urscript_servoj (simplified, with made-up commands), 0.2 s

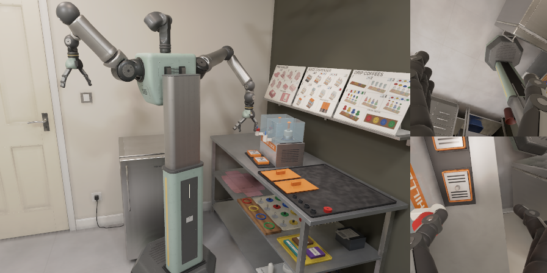R joints -44 118 -83 109 38 6 37, 5 -633 221, 0 1 -100, 48 88 1, 94, tips 0 -54 145, 23 102 129, 0 57 147, -23 96 135. L joints 0 137 9 120 -69 43 -137, 390 401 564, 0 0 -100, 0 -100 0, 126, tips 0 76 145, 23 -74 147, 0 -74 147, -23 -74 147. Torso joints 937. Base. Camera -1396 826 728, 76 -59 -27, -61 -80 1
right: servoj([-0.7703, 2.0655, -1.4503, 1.9081, 0.6683, 0.0988, 0.6408])
right: rq_move(65)
right: set_thumb([0.000, -0.054, 0.145])
right: set_index([0.023, 0.102, 0.129])
right: set_middle([0.000, 0.057, 0.147])
right: set_ring([-0.023, 0.096, 0.135])
left: servoj([0.0049, 2.3832, 0.1647, 2.1031, -1.1957, 0.7559, -2.3904])
left: rq_move(0)
left: set_thumb([0.000, 0.076, 0.145])
left: set_index([0.023, -0.074, 0.147])
left: set_middle([0.000, -0.074, 0.147])
left: set_ring([-0.023, -0.074, 0.147])
set_torso([0.937])
set_base([0.000, 0.000, 0.0000])

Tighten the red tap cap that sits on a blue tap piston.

right: servoj([-0.7645, 2.0755, -1.4197, 1.8674, 0.6436, 0.1288, 0.6599])
right: rq_move(57)
right: set_thumb([0.000, -0.058, 0.145])
right: set_index([0.023, 0.103, 0.130])
right: set_ring([-0.023, 0.100, 0.131])
left: servoj([0.0056, 2.3840, 0.1668, 2.1050, -1.1957, 0.7569, -2.3875])
set_base([0.000, 0.000, 0.0007])
